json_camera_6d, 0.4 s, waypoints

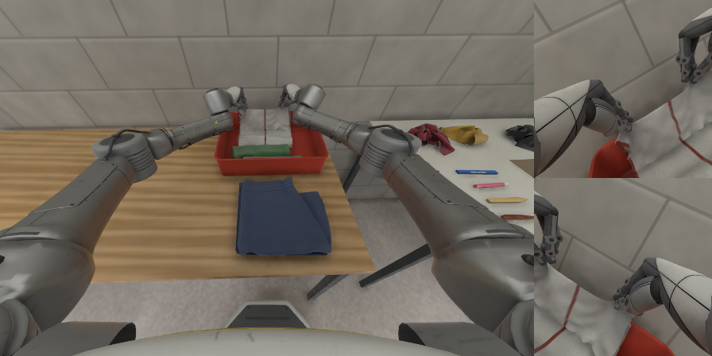R 74 -351 852, -27 21 94, -18 -97 17, 0, tips 17 43 135, 26 54 136, 5 53 134, -11 52 131. L -107 -337 844, 22 19 96, -11 98 -17, 0, tips 17 -42 136, 26 -52 135, 6 -54 136, -11 -52 131. Base. Head 0 49. Camera 566, 0 -66 -75
{"right": {"position": [0.074, -0.351, 0.852], "rotation": [-0.946, 0.123, -0.300, -0.179, -0.970, 0.166], "gripper": 0.000, "thumb": [0.017, 0.043, 0.135], "index": [0.026, 0.054, 0.136], "middle": [0.005, 0.053, 0.134], "ring": [-0.011, 0.052, 0.131]}, "left": {"position": [-0.107, -0.337, 0.844], "rotation": [0.969, 0.063, -0.240, -0.107, 0.979, -0.174], "gripper": 0.000, "thumb": [0.017, -0.042, 0.136], "index": [0.026, -0.052, 0.135], "middle": [0.006, -0.054, 0.136], "ring": [-0.011, -0.052, 0.131]}, "base": [0.000, 0.000, 0.000], "head": [0.001, 0.848]}

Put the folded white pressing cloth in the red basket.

{"right": {"position": [0.074, -0.344, 0.857], "rotation": [-0.946, 0.122, -0.300, -0.178, -0.970, 0.167], "gripper": 0.000, "thumb": [0.022, 0.081, 0.116], "index": [0.020, 0.033, 0.125], "middle": [0.006, 0.045, 0.129], "ring": [-0.011, 0.052, 0.131]}, "left": {"position": [-0.107, -0.330, 0.847], "rotation": [0.969, 0.063, -0.241, -0.107, 0.979, -0.173], "gripper": 0.000, "thumb": [0.020, -0.065, 0.128], "index": [0.022, -0.041, 0.131], "middle": [0.006, -0.047, 0.133], "ring": [-0.011, -0.052, 0.131]}, "base": [0.000, 0.000, 0.000], "head": [0.000, 0.848]}
